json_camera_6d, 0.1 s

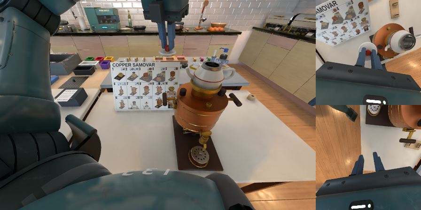R 365 2 223, 0 73 68, -30 -65 70, 28. L 33 -199 345, 17 53 83, 82 39 -41, 17. Base. Head 29 43. Camera 508, 0 -73 -68
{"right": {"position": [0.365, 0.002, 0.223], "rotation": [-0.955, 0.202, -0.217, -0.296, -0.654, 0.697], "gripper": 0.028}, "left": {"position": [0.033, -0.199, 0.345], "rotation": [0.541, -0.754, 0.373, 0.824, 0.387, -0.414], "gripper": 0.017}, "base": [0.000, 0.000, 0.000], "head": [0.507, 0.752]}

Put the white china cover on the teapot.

{"right": {"position": [0.365, 0.002, 0.223], "rotation": [-0.955, 0.201, -0.217, -0.296, -0.654, 0.696], "gripper": 0.028}, "left": {"position": [0.088, -0.201, 0.327], "rotation": [0.527, -0.760, 0.379, 0.834, 0.377, -0.403], "gripper": 0.007}, "base": [0.000, 0.000, 0.000], "head": [0.507, 0.752]}
